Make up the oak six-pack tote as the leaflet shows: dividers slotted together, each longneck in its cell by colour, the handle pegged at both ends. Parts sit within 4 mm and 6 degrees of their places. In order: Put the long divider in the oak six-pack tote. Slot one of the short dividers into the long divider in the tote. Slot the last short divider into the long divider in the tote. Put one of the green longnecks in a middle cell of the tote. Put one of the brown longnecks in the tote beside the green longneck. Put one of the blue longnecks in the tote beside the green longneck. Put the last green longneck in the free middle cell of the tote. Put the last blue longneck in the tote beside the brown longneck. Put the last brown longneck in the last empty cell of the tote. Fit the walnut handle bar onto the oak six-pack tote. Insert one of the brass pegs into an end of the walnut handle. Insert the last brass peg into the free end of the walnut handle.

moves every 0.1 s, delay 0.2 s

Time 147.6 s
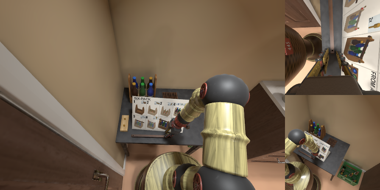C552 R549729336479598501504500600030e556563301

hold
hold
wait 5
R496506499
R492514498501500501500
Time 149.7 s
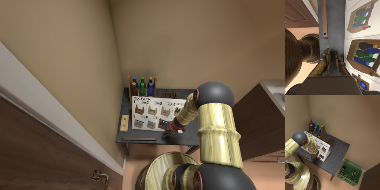C552 R546741335478598501504500600012e555574305

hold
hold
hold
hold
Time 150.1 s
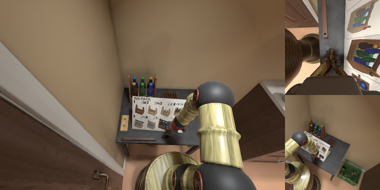C552 R546741335478597501504500600000e555574305

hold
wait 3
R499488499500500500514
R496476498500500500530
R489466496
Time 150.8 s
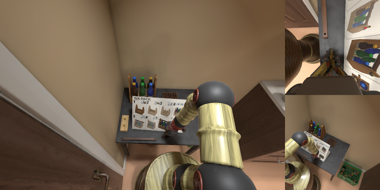C552 R546741335478597501504500600000e555574305

R482464493
R474470491
R469481490
R471495491500499500500e484497497
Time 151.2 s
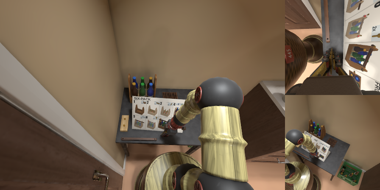C552 R541729334478598501504500600003e551563298

R477506493e487504505
R486510495
R495510497
R500506499
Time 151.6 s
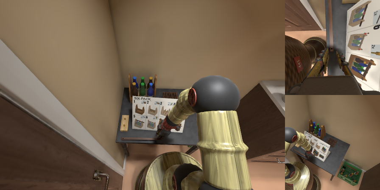C552 R530726331479598501503499600030e545559296

R501502499500500501500
R501500499
hold
hold
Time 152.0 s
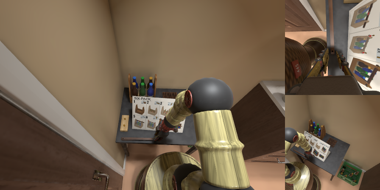C552 R528729330478598501503500600030e544562297

hold
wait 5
R497507500
R494515500
R495520499
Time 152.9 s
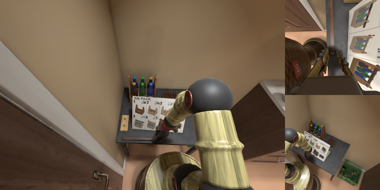C552 R528729330478598501503500600030e544564298

R497519500500500501493
R499516499
R501512499
R501506498
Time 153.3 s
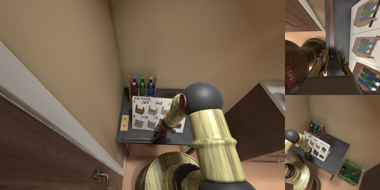C552 R526737331478598500503500600030e543570300

R501501499
hold
R501499499500500500477
hold
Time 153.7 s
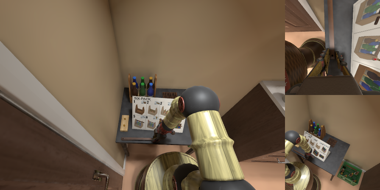C552 R526741330477597500503500600023e543574300

hold
hold
hold
hold
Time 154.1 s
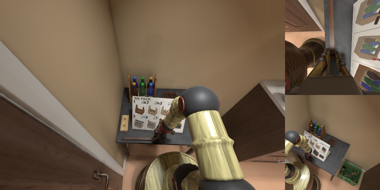C552 R526741330477597500503500600018e543574300

hold
hold
R501486500
R502472501
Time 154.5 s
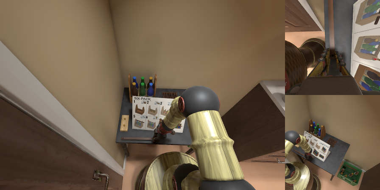C552 R526741330477597500503500600017e543574300

R507460507
R514454512
R521454521
R526458525
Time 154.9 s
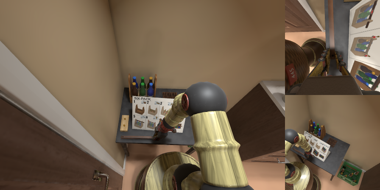C552 R527731332478597501503499600017e544565297

R528460527
R529459527
R529458528
R528459527
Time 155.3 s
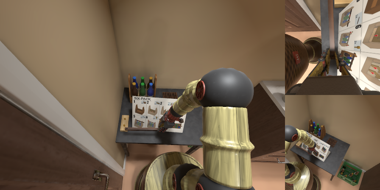C552 R537713341477597501503500600017e549552295

R528459527
R529459528
R529459528
R528459528
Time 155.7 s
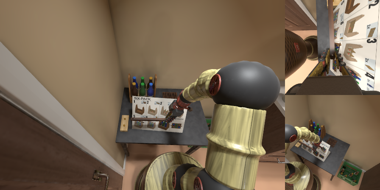C552 R549696353477597501503500600017e552545291

R529461530
R531464532
R532470535
R533477538
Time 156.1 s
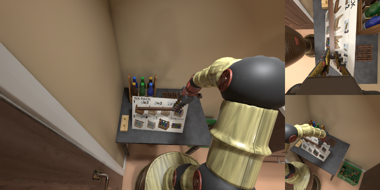C552 R561679365477597500503500600017e555541290

R533484540
R533490542
R532496543
R532501543
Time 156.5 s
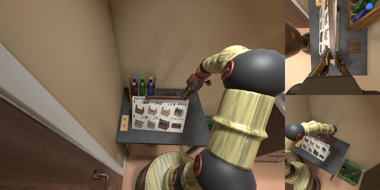C552 R575669382477597500502501600017e561544299

R532503543
R531503543
R531502544
R530503543
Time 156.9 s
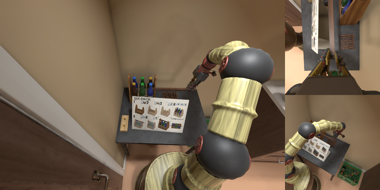C552 R589669400477597499503501600017e570553314

R523506542
R514510539
R503513534502501499500
R494513527
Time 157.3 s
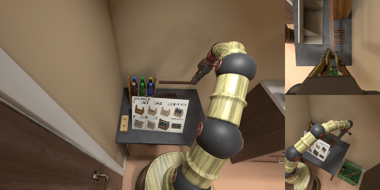C552 R602671419477597499502501600017e578567329

R490508516
R490502507
R492498501
R495498499
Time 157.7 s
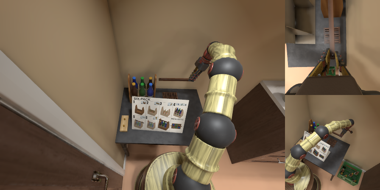C552 R602677431478598500503501600017e579577337

R497499499500500501500
hold
hold
hold
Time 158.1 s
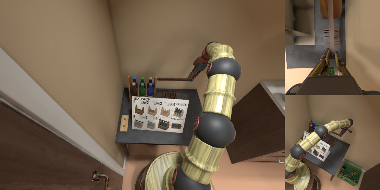C552 R600677432478598501503500600017e578577338

hold
R499497498
R499497498
R498496498
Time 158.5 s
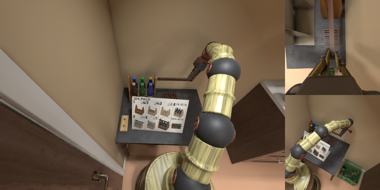C552 R600678432478597501503500600017e578577338

hold
hold
R499498498
hold
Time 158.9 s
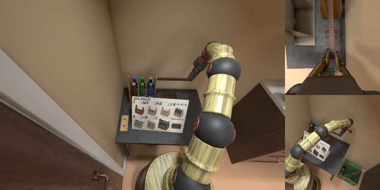C552 R600677432478597501503500600017e578577337

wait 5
R498498498
R496499499
R494500499
R494500499500500501500
R494499499
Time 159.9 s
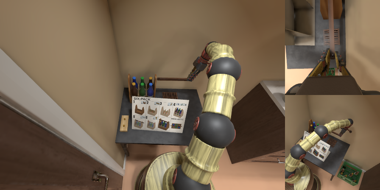C552 R599677432478597501503500600017e578577337

R494498499
R493498499
R494498498
R496498498
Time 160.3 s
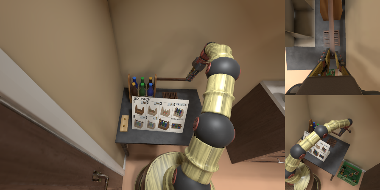C552 R597678432477597501503500600017e577577337

hold
hold
hold
hold
hold
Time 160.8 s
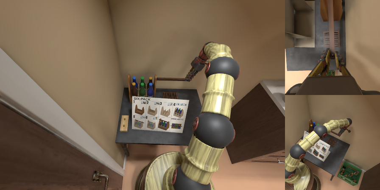C552 R595678432477597501503500600017e576576337

R499498499
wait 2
R488498499
R475498499
R460498499
R451497499
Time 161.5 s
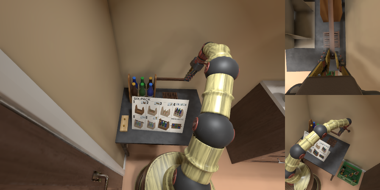C552 R592678432477597501503500600017e575576337

R447497500
R447498500
R448499500500500500500
R449499500
